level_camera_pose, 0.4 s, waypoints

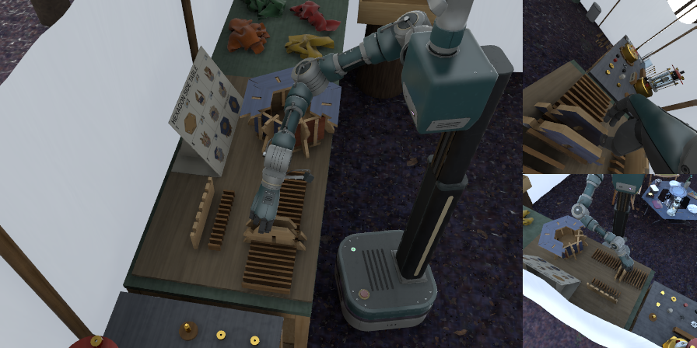R -36 1257 813, -21 98 3, -18 -1 -98, 22, tips 15 29 125, 23 65 126, 6 65 125, -10 40 66, -21 39 59. Base. Camera 2191, -3 78 63, 100 4 0
R491814453479598503482499402022t500500500i500500500m500500500r500500500l500500500 B500500500

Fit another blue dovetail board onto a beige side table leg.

R491820453479598503482499402010t500506500i500494500m500495500
